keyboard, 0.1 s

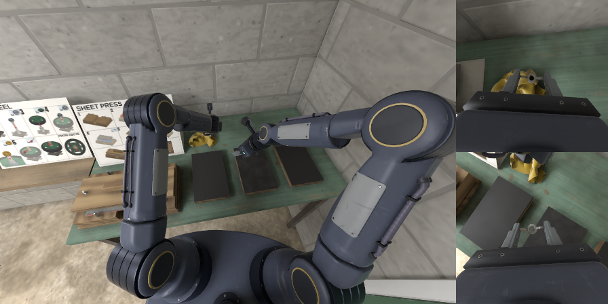R 51 575 447, -41 83 38, 68 0 74, 48. L -101 643 655, -14 73 67, 99 14 5, 48. Base. Camera 719, 0 80 60, 100 0 0

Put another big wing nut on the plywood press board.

R> a18 r1 s6 q4 x10 L> a12 r5 s20 e3 j1 x9
